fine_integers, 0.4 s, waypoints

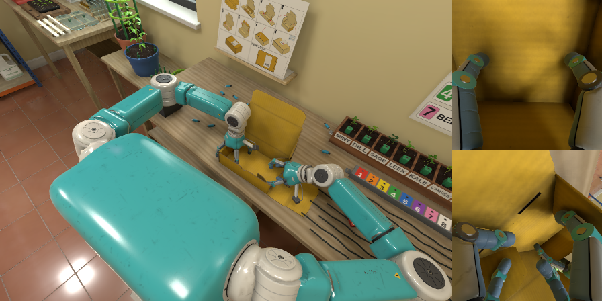R 422 -131 33, 4 73 -69, 2 69 73, 39, tips 0 -26 111, 54 0 126, 0 26 111, -40 0 125. L 419 48 15, 0 2 -100, -72 -69 -2, 118, tips 0 66 123, 66 0 123, 0 -66 124, -66 0 123. Base. Camera -51 -229 733, 51 34 -79, 59 -81 3
42151,-13124,3294,605,28594,12326,3929,0,-2642,11121,5390,0,12552,0,2626,11083,-4022,0,12466,41884,4818,1457,-28700,12312,62,11831,0,6620,12313,6585,0,12318,0,-6551,12358,-6604,0,12340,0,0,0

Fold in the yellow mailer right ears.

41926,-19773,4543,658,29068,11345,3907,0,-2584,11080,5304,0,12550,0,2637,11075,-4132,-50,12467,41784,5000,656,-28490,12155,381,11584,0,6327,12408,5575,0,12505,0,-6588,12348,-6611,0,12356,-2,0,0
